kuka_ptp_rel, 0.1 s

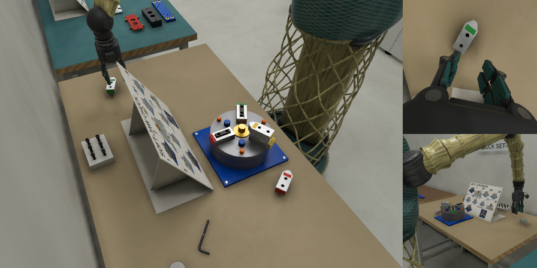R joints 116 28 15 81 141 42 124, 839 -405 102, -1 1 -100, -93 38 1, 50. Torso joints 803. Base. Camera 1217 495 832, -44 -47 -76, -74 68 1

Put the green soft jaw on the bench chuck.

PTP_REL {A1 -1.02, A2 0.01, A3 0.26, A4 -1.84, A5 0.78, A6 0.69, A7 2.87}
SET_torso({t1 -0.9})
